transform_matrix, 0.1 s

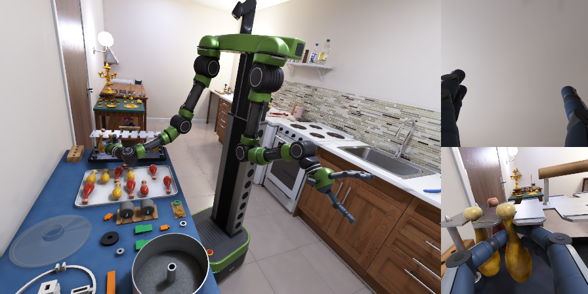R 572 -427 126, -20 -98 -2, -98 20 -6, 9, tips 0 -15 144, 12 7 146, -12 15 146. L 192 731 341, 22 97 8, 2 8 -100, 126, tips 0 75 145, 12 -74 147, -12 -74 147. Base. Camera 864 795 652, -65 -66 -39, -75 65 15
right matrix: -0.059 -0.977 -0.204 0.572 -0.008 0.205 -0.979 -0.427 0.998 -0.057 -0.020 0.126; gripper: 0.009; thumb: 0.000 -0.015 0.144; index: 0.012 0.007 0.146; middle: -0.012 0.015 0.146
left matrix: 0.976 0.018 0.218 0.192 -0.219 0.075 0.973 0.731 0.001 -0.997 0.077 0.341; gripper: 0.126; thumb: 0.000 0.075 0.145; index: 0.012 -0.074 0.147; middle: -0.012 -0.074 0.147
base: 0.000 0.000 0.000

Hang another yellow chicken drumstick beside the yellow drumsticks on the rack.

right matrix: -0.060 -0.977 -0.202 0.569 -0.007 0.203 -0.979 -0.432 0.998 -0.057 -0.019 0.125; gripper: 0.000; thumb: 0.000 0.005 0.134; index: 0.012 -0.010 0.137; middle: -0.012 -0.003 0.138
left matrix: 0.976 0.018 0.218 0.192 -0.219 0.077 0.973 0.731 0.000 -0.997 0.079 0.341
base: 0.000 0.000 -0.001
